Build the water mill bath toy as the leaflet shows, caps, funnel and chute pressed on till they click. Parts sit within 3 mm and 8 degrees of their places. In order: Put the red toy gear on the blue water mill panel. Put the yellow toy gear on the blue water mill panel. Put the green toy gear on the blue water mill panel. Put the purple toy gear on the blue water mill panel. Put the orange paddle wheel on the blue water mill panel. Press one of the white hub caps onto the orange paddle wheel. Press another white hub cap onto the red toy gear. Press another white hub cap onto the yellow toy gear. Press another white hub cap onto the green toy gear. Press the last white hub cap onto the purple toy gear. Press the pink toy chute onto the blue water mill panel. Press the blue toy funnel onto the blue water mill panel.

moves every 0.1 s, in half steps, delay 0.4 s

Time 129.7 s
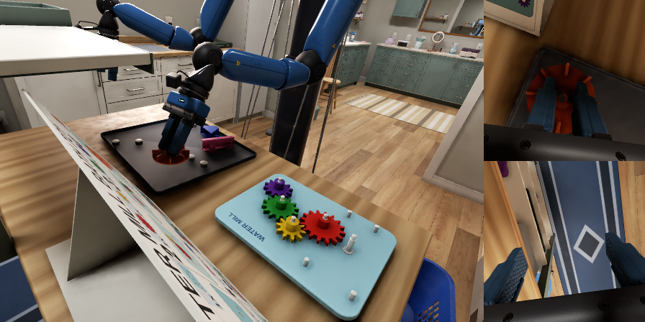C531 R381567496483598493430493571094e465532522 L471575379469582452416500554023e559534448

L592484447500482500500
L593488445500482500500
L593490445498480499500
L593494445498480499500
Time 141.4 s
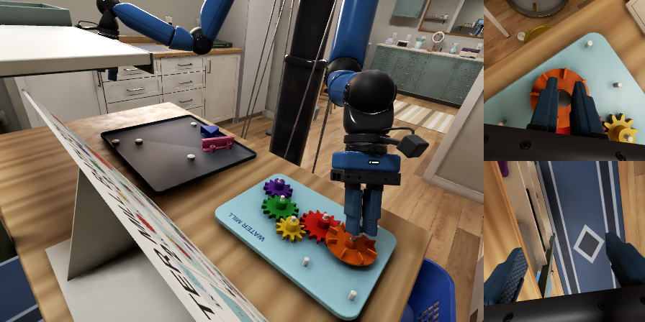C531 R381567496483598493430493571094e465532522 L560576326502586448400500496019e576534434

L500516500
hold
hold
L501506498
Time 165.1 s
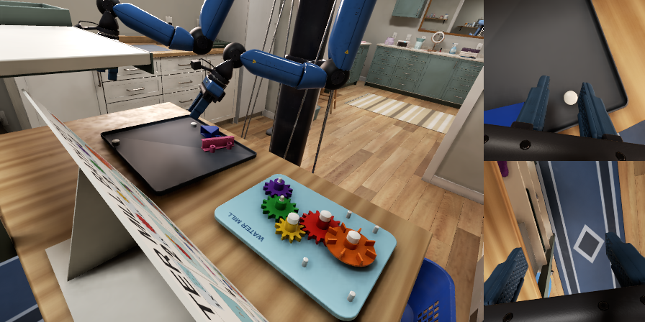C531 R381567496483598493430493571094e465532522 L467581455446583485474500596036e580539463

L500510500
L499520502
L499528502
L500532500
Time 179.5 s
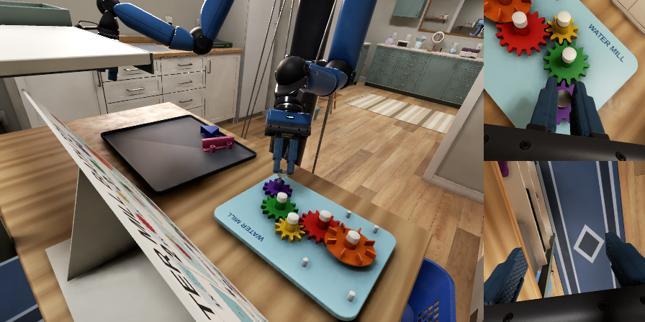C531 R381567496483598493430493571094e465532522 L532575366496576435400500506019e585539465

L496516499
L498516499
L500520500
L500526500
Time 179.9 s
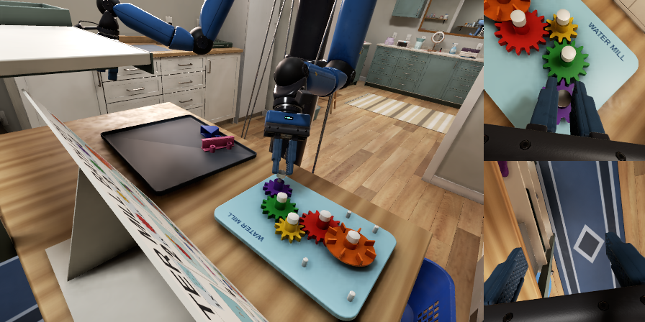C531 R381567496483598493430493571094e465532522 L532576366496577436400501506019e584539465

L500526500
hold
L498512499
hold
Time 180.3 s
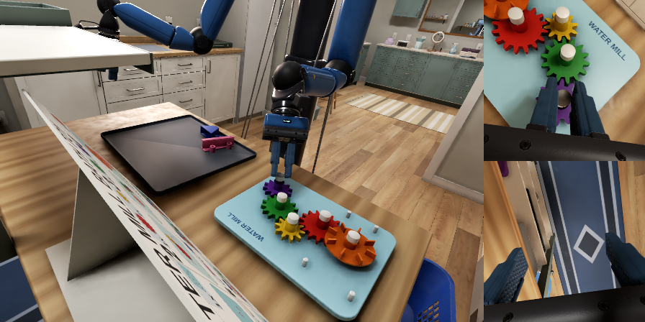C531 R381566497483598492430493571094e465531521 L531577366496575434400501506019e584539465

L498510499
L498504499
L498498499
L498496499
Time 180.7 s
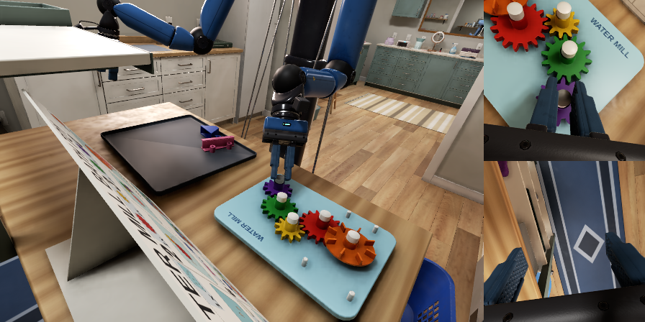C531 R381567496483598493430493571094e465532522 L532579366497576435400501506019e585539465

L498496499502500501500
L498496499
hold
hold
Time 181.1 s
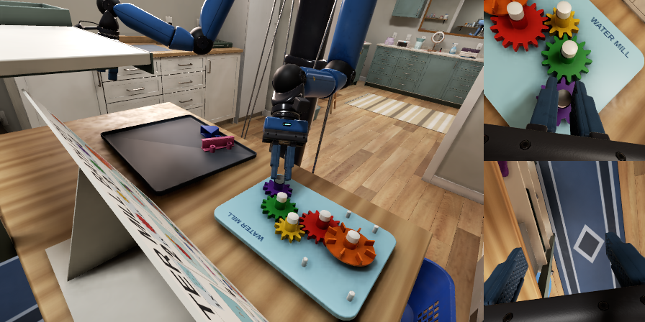C531 R381567496483598493430493571094e465532522 L532579366497577436400501506019e585539465

L500496500500500500511
hold
L500498500
hold
hold
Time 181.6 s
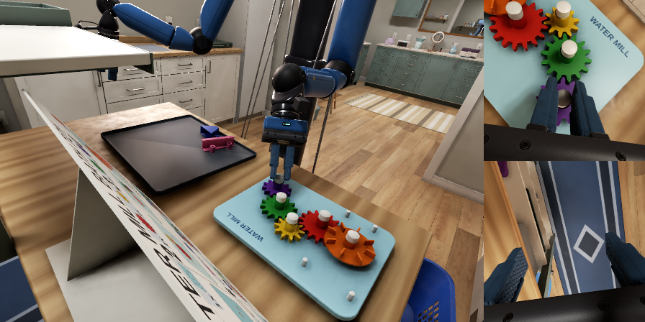C531 R381567496483598493430493571094e465532522 L531579366496577436400500506019e584539465

L500492503
L498478506500496503489
L487472520507484510500
L473474540516470522500
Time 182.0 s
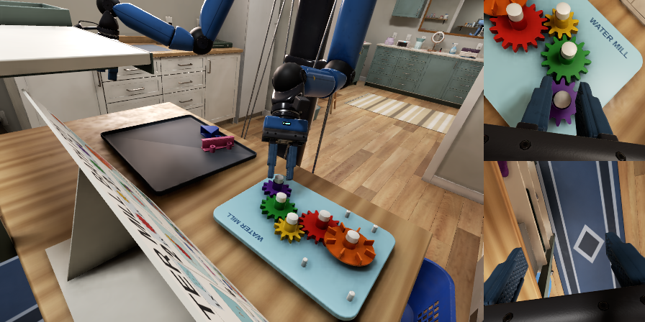C531 R381567496483598493430493571094e465532522 L531579366496577436400500506030e584539465

L461482556522454531500
L454490568525442536500
L449498575527436538500
L448506576528432536500
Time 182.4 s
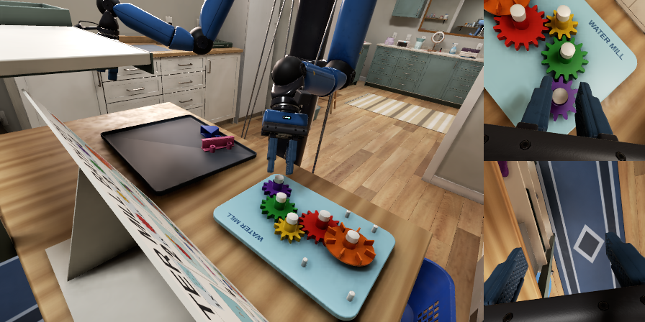C531 R381567496483598493430493571094e465532522 L530575368497578438400496501030e584539464

L448512576529430532500
L449516575528428529500
L449518575528428526500
L451520576529426522500
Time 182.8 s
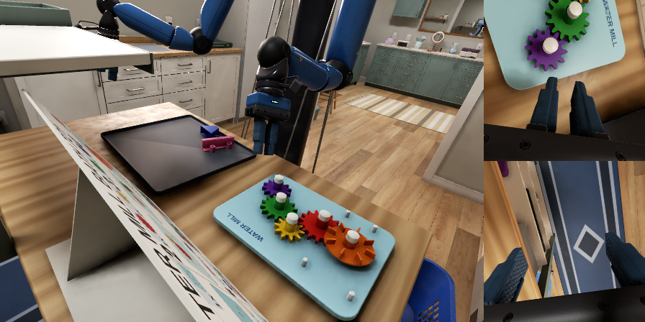C531 R381567496483598493430493571094e465532522 L520572382498587451412475459019e581539461

L451522576528426519500
L451524576528424516500
L451524573527426510500
L453524570525428506500
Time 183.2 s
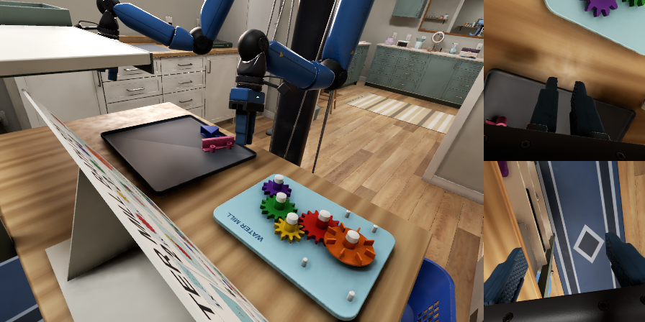C531 R381567496483598493430493571094e465532522 L508576400499596471460474412019e574538457

L463520557521440506500
L475514541515460504500
L486508522509478502500
L496504509
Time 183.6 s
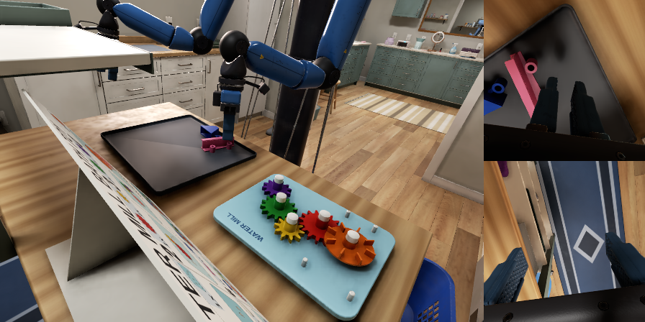C531 R381567496483598493430493571094e465532522 L497581416500600491516491402019e567537455

L499500502503498500500
hold
L500500500500500500500
L502508501
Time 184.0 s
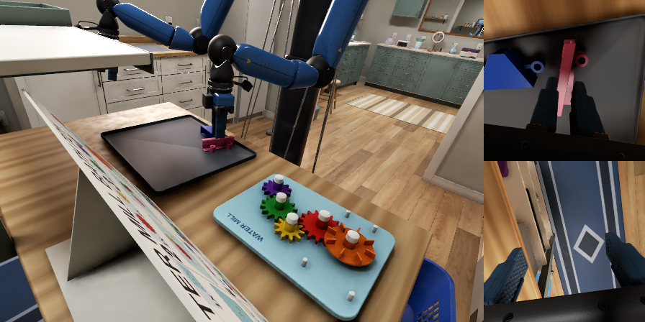C531 R381567496483598493430493571094e465532522 L492584424500600500541500409019e565537455

L502520501
L502530501
L502530501
L503522502499502502500
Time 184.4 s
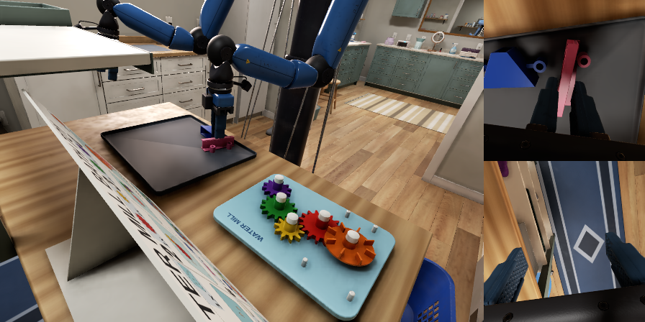C531 R381567496483598493430493571094e465532522 L492584424500600501542500409019e565537455

hold
hold
L500500500500500500481
L500500500
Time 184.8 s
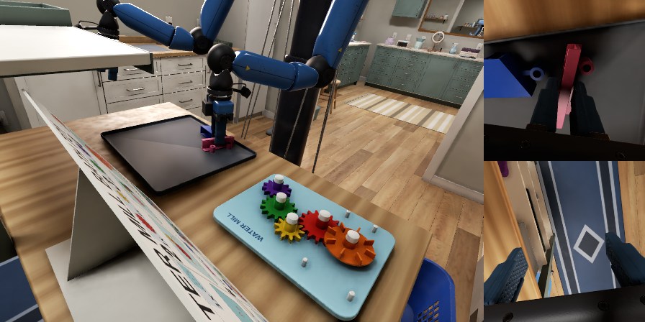C531 R381567496483598493430493571094e465532522 L493589424500600500542500409019e566537455

hold
hold
hold
hold
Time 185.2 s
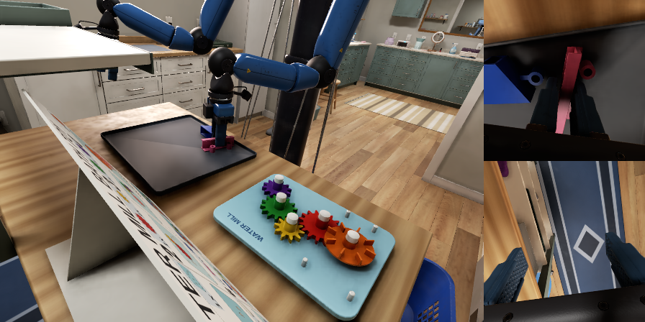C531 R381567496483598493430493571094e465532522 L493591424500600500541500409019e566537456

L500484500
L502466497500498500500
L511452488499492502500
L525450474497482500500
L544458451496468502500
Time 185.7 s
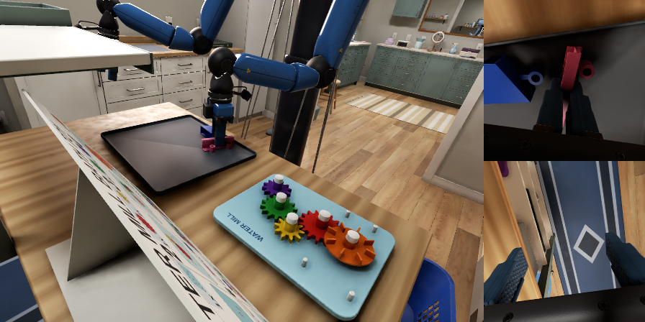C531 R381567496483598493430493571094e465532522 L493591424500600500541500409011e566537456

L560468433492458504500
L569472424492452504500
L571474421494450505500
L571476421494450505500
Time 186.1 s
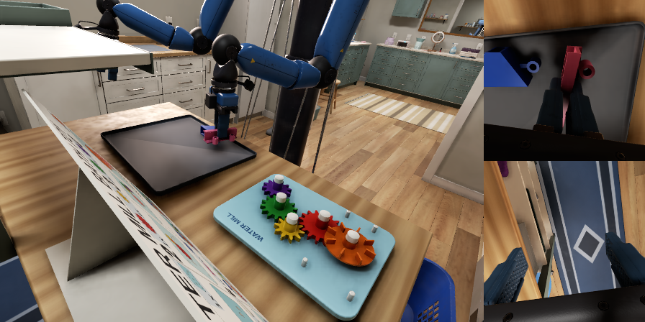C531 R381567496483598493430493571094e465532522 L495581422499600499548499412011e567537455

L570478423494450505500
L570482423496450505500
L571486421498450506500
L573488419498450506500
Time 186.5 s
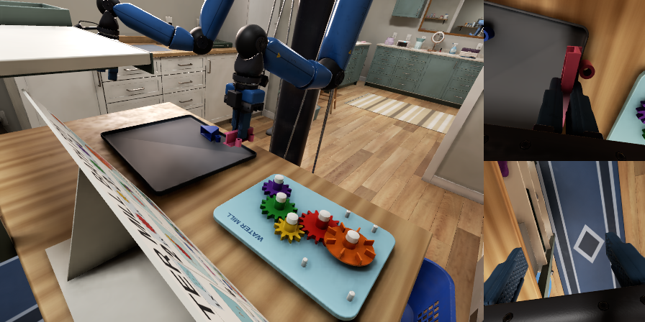C531 R381567496483598493430493571094e465532522 L512574403496600493578499437011e574538455

L573492422501450506500
L573496422504450505500
L573500422505450504500
L573504422506450502500
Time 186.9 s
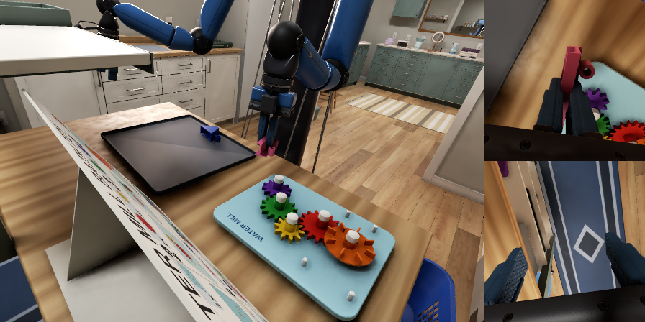C531 R381567496483598493430493571094e465532522 L525571388495599490594502467011e575538454

L573506422507450500500
L573508422508450499500
L573512425510452497500
L571514428508452496500
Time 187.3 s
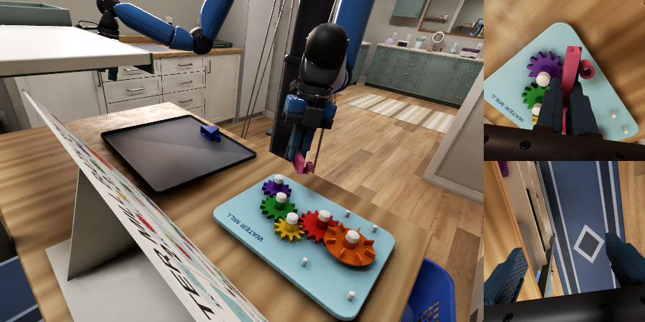C531 R381567496483598493430493571094e465532522 L541570371494599490600506504011e575537446

L565514433508456496500
L548512449505466496500
L531508468502478497500
L515502486
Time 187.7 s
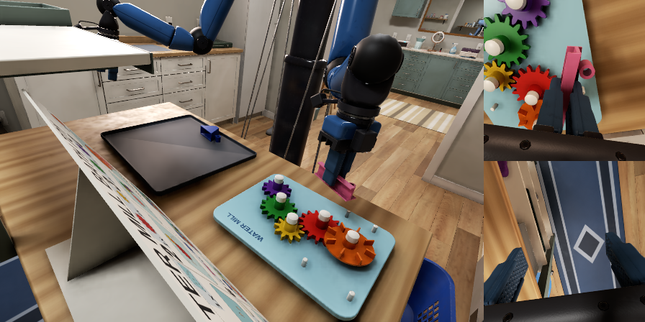C531 R381567496483598493430493571094e465532522 L558572354497600496591504541011e576533432

hold
hold
hold
L494508501
